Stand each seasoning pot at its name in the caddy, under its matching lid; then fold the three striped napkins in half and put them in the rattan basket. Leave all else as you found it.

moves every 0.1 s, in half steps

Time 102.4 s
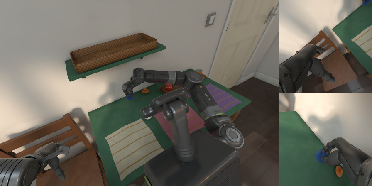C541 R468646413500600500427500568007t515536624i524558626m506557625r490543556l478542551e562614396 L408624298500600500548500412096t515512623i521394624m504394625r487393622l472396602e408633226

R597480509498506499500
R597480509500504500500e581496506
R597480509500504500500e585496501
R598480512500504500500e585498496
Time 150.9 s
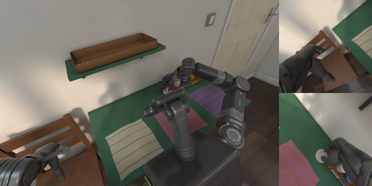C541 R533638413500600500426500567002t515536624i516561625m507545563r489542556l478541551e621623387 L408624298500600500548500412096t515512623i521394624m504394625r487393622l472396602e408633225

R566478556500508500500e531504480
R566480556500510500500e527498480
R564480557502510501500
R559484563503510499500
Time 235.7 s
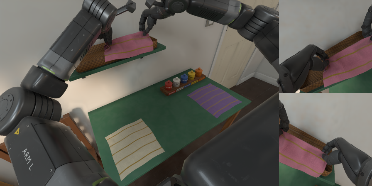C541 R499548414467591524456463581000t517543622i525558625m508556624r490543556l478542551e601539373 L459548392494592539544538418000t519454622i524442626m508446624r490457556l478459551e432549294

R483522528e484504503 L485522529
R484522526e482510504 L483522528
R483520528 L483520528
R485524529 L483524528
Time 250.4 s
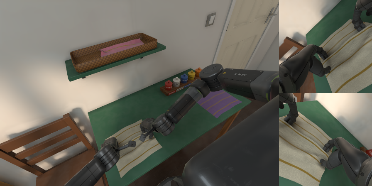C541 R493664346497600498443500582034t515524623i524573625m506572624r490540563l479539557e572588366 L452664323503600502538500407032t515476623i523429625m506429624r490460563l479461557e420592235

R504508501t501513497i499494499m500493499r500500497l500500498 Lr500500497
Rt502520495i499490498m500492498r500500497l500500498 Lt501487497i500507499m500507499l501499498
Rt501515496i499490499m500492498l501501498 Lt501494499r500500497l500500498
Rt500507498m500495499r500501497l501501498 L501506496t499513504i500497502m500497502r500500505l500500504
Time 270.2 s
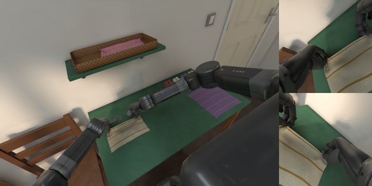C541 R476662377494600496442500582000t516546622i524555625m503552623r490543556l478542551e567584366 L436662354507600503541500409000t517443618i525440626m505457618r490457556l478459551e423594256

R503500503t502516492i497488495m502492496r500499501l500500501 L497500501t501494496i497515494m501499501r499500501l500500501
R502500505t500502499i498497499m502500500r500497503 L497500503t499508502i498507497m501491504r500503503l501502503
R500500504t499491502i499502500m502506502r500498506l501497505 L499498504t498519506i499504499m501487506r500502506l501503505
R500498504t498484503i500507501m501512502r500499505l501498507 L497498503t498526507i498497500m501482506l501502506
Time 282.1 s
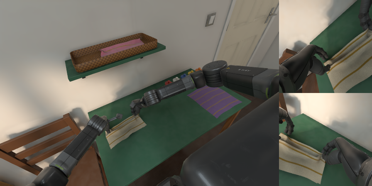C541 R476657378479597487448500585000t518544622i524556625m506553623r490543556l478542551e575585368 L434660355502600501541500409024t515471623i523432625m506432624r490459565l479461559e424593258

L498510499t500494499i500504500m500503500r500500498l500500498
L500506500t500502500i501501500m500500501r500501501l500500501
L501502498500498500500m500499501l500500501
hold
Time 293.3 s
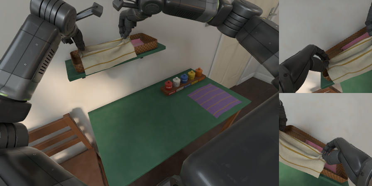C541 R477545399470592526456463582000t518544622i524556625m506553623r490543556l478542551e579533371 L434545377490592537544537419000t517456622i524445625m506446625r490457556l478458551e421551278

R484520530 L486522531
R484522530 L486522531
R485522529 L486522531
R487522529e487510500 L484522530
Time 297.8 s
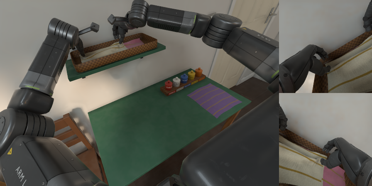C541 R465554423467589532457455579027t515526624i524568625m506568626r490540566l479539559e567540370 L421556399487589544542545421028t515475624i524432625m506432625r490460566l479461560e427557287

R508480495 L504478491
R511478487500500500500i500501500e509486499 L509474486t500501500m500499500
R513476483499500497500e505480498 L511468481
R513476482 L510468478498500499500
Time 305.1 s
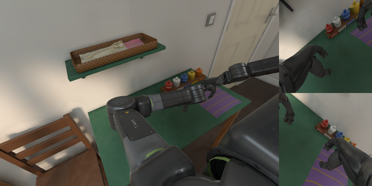C541 R588639395494600495448501585049t515515624i524579625m506579626r490540566l479539559e673561354 L545639372507600503539500408049t515485624i524421626m507421626r490460566l479461560e477581319

B500443500
B500443500
B500442500
B500445500
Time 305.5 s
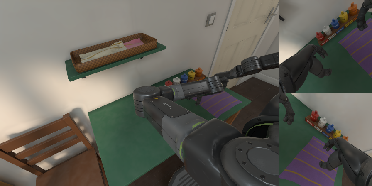C541 R607639405494600495448501585049t515515624i524579625m506579626r490540566l479539559e695561366 L563640383507600503539500408049t515485624i524421626m507421626r490460566l479461560e499581331

B500447500
B500451501
B500457500
B500464500
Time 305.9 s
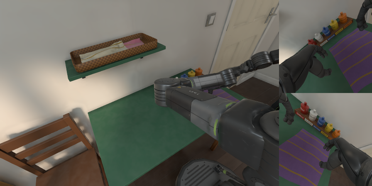C541 R628639417494600495448501585049t515515624i524579625m506579626r490540566l479539559e713561376 L584640394507600503539500408049t515485624i524421626m507421626r490460566l479461560e517581341

B500472500
B500481500
B500491500
hold
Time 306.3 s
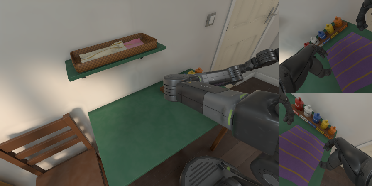C541 R636639421494600495448501585049t515515624i524579625m506579626r490540566l479539559e721561380 L592640398506600503539500408049t515485624i524421626m507421626r490460566l479461560e524581345

hold
hold
hold
R502500501 L502500501
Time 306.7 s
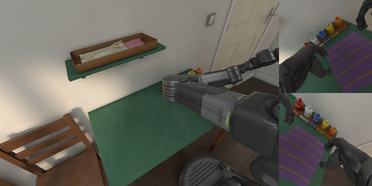C541 R635639421494600496448501585049t515515624i524579625m506579626r490540566l479539559e721561380 L592639398507600503539500408049t515485624i524421626m507421626r490460566l479461560e524581345

R501506498 L500506500
R497512497 L498514499
R497526497 L499526497
R496536499 L501534498
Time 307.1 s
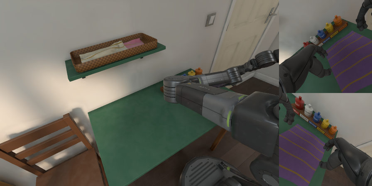C541 R635642421494600496448501585049t515515624i524579625m506579626r490540566l479539559e720562381 L592642398507600503539500408049t515485624i524421626m507421626r490460566l479461560e525583345

R499546497503500499500 L500546500499500502500
R499552497 L502552501
R499556497 L502554501e518522498
R498554499501500498500 L503552499499500502500
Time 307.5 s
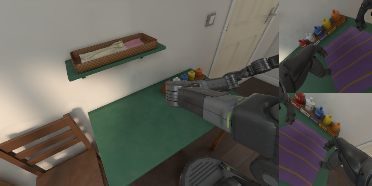C541 R635653420494600496448500585049t515515624i524579625m506579626r490540566l479539559e717566383 L592653398506600502539500408049t515485624i524421626m507421626r490460566l479461560e528588344

R498546499 L500546500
R498536499 L501538498
R499526497 L498526499
R500516500 L499516497
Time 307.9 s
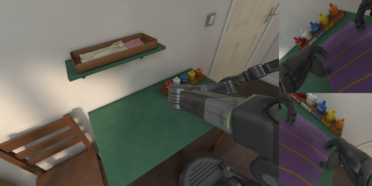C541 R635661421495600497448500585049t515515624i524579625m506579626r490540566l479539559e715570385 L593661399505600502539500408049t515485624i524421626m507421626r490460566l479461560e530592343

hold
R498500499
L500498500
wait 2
L498500499
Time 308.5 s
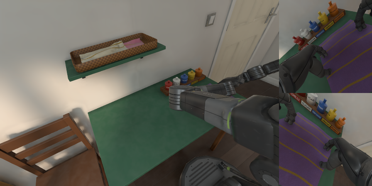C541 R635662421495600497448500585049t515515624i524579625m506579626r490540566l479539559e715571385 L593662399505600502539500408049t515485624i524421626m507421626r490460566l479461560e530592342

R499502497 L499502497
R499504497 L499506497
R499506497 L499506497
R500506500 L498506499
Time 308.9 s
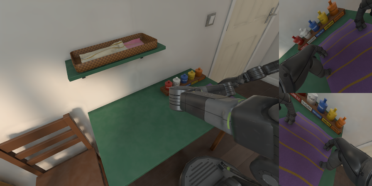C541 R635663421495600497448500585049t515515624i524579625m506579626r490540566l479539559e714572385 L593663399505600502539500408049t515485624i524421626m507421626r490460566l479461560e531593342

R500506500 L498506499
R499506497 L501506498
R499506497m500501500 L501508498m500499500
hold
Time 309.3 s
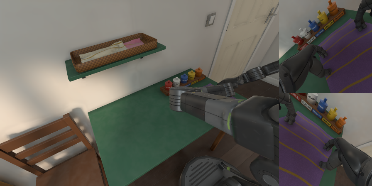C541 R635664421495600497448500585049t514515624i524579625m506578625r490540566l479539559e714572386 L593664399505600503539500408049t514485624i524421626m506422625r490460566l479461560e531593342

R501506498t501499500 Lm500498501
R501506496t501503500i500499500m500499500 L500506496t501497500i500502500m500500501
Rt501507500i500496500m500497500r500501498l500500499 L500506494t501493500i499504500m500503500r500499498l500499498
R502506494t501513498i499493499m500494499r500500497l500500497 Lt501486498i499507499m500506499r500500497l500500497
R503504493t502520496i499491498m500490498r500500497 L501506492t502479496i499510498m500511498r500500497l501500497
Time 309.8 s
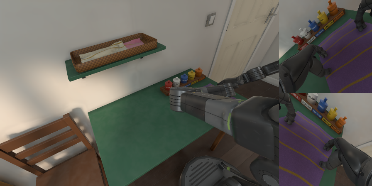C541 R635664421495600497448500585046t514516624i524577625m506579625r490541565l479539559e714572385 L593664399505600503539501408045t515483624i523424625m506421625r490460565l479461559e531594342

R503504493t502525494i499490498m499488497r500500497l501501497 L501506492t502477495i499511498m500513498r500500497l501500497
R502504494t502517496i500492499m499490498r500500497 L501506492t501486497m499510498r500500497
R502502494t500507499m500493500r500500497l501501498 L501504492t500495500i500505500m499508500r500500497l500500498
R499498497500500500500t498482505i501504502m501505503r500500505l500499504 L499498497500500500500t499517505i501495502m500495503r500500502l499500503
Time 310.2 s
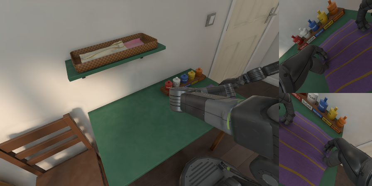C541 R635664420495600497448500585012t517540619i523568624m506566622r490540561l479540555e714572385 L593664398505600503539501408012t516460620i523433624m506433623r490460561l479461555e531594342

Ri501505502l500499505 Li501493502m500493503r500500503l499499504
Ri501506502m500506502r499501504 Li501492502l500499503
Rt500493501m500504501r500500501 Lt499508501m500494502r500500502l501500502
Rt500495500i500504500m500504501 Li500499500r500500502
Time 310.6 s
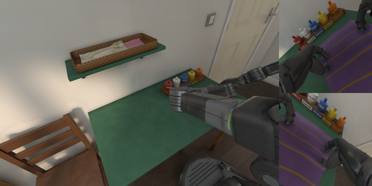C541 R635664420495600497448499585031t515525624i524571626m506570625r490541566l479539560e714572385 L593664398504600503539501408031t515475624i524428626m506429625r490460564l479460559e531594342

Rt500495500 Lt499506500m501495501
Rt500495501 Lt499505500i500500499
Rt500495501 Li500501499
Ri500501500m500504502 Lt500503500
Ri500498500 Li500501500
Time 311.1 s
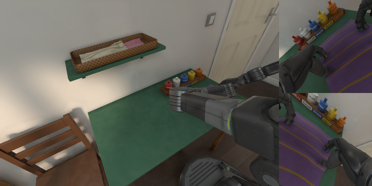C541 R635664420495600497448500585035t515523624i524574626m506571625r490540566l479539560e714572385 L593664398504600503540501408036t515479624i524428625m507428625r490460565l479461559e531594342

Rt500497501m500502502
R499498497t500502500m500500501 L498498499m500496502
R499494497t501508499i499496499m500497499r500500498l500500498 L499496497
R499492497t501509499i499496499m500496499r500500497 L499492497t500499500
R499488497t500505499 L499490497t500501500i500497500m500495500
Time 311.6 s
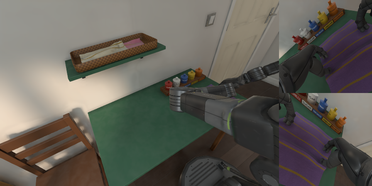C541 R635663420495600497448500585025t516528624i523569625m506568625r490540564l479539558e715572385 L593663398504600502539501408039t515481624i524429625m507425627r490460565l479461559e531594342

R501490496503500499500t499500500i501500500m499500500 L499492497t500500501m500498499
R501494496t499496500m500502500r500500501l500500501 L500496496t500501500i500497500m500500499
R502498494t500488501i500507501m500509501r500500502l500500502 L500498494t500503500i500496500m500500499
R501498492t500488501i500508501m501510501 L501498492i500497500
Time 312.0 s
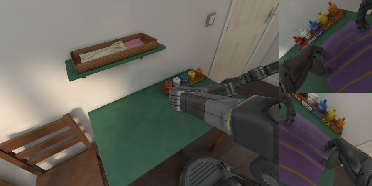C541 R636662419495600498448499585027t515527624i524570625m506569625r491540564l479539558e715571384 L593662398505600503539501408042t515481625i524425625m507423626r490460565l479461559e530593342

Rr500500502
hold
hold
Rt500498500
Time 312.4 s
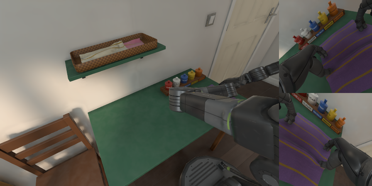C541 R636662419495600498448499585045t515517624i524577626m507578625r491540566l479539560e716571384 L593662397505600502539500408046t515484624i524423625m507423625r490460565l479461559e530593342

Rt500498500
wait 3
L501500498
R498502499 L501504498
R498504499t500501500 L499506497
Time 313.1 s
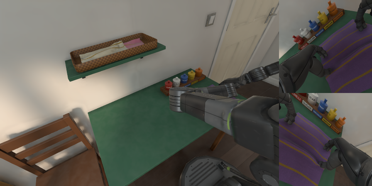C541 R636663419495600498448499585047t515516624i524577626m507578625r491540566l479539560e715571384 L594663397505600502539500408046t515484624i524423625m507423625r490460565l479461559e531594342

R499506497 L498506499
R499506497 L498506499
R499506497 L498506499
R500504500 L499506497
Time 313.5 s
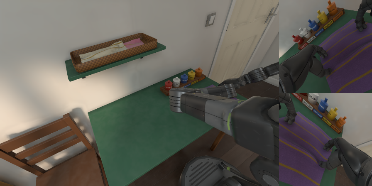C541 R636664419495600498448499585046t515517624i524577626m507578625r491540566l479539560e715572384 L594664397505600503539501408046t515484624i524423625m507423625r490460565l479461559e531594341

R500506500 Lt501499500
hold
R498504499t499500500i500498500m500499500 L498506499t501499500
Rt500502500 Lt501497500i500501500m500501500
R501504498t500507499i500496499m500497499r500500498l500500499 Lt501491499i500504500m500503500r500499499l500500499
Rt500511499i499495499m500495499r500500497l501500497 Lt501486498i499506499m500506499r500500497l500500497
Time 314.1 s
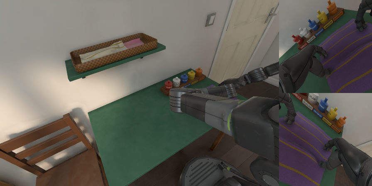C541 R636664419495600498448499585045t515517624i524575626m507577625r491540566l479539560e715572384 L594664397505600502539500408046t515484624i524423625m507423625r490460565l479461559e531594341

Rt500510499 Lt501485498i499506499m500507499
Rt500514498i499495499m499494499r500500497l501500497 L499504497t501485497i499507499m499510498r500500497l501500497
Ri500495499r500500497 Lt501492499i500505500m499508499r500500497
R497502501t500509499i500497500m500497500l500500498 L500504496t500499500m500505500l501499498
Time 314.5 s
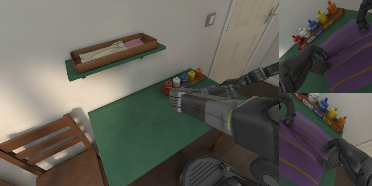C541 R636664418496600497448500585029t516525623i523568624m506570624r491540562l479539556e715572384 L594664397504600503539501408019t516465622i523431624m506431623r491460561l479460556e531595341

Rt500504500r499500497l500500498 Lt499503501r499500497l500500498
Rt500491501i501506501m500505501r499500503l500500502 L501506498t499504501m500500501l500500498
R498498499500500500500t500489501m500505501 L498498499500500500500t500504501i501501500r500499499l500499499
Rt500489501r500500503 Lt500503501r500498500l500499500
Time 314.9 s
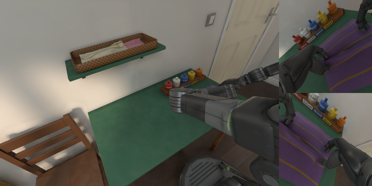C541 R636664418495600498448499585030t515526624i523570625m506571624r490539562l479539556e715572384 L594664397504600503540501408020t515468622i523432624m506433624r490460559l479460553e531595341

Rt500491501r500500502l500500502
Ri500501500m500502501r500500502 L498500499r500499501
Rl500500502 Li500501500l500501501
Rr500501501
Rm501502501 Lt500502501r500500501
Rm501503501 Li500500501l501500501
